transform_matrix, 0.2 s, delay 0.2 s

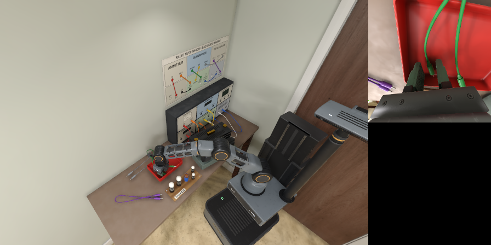R 544 -345 30, 0 -1 -100, -85 -52 0, 28. Base. Camera 758 255 1039, -39 -62 -68, -85 52 1
matrix: 0.524 -0.852 0.004 0.544 -0.852 -0.524 -0.007 -0.345 0.008 0.001 -1.000 0.030; gripper: 0.028
base: 0.000 0.000 0.000

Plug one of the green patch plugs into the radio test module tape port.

matrix: 0.550 -0.835 0.011 0.540 -0.835 -0.550 -0.004 -0.336 0.010 -0.007 -1.000 0.027; gripper: 0.016
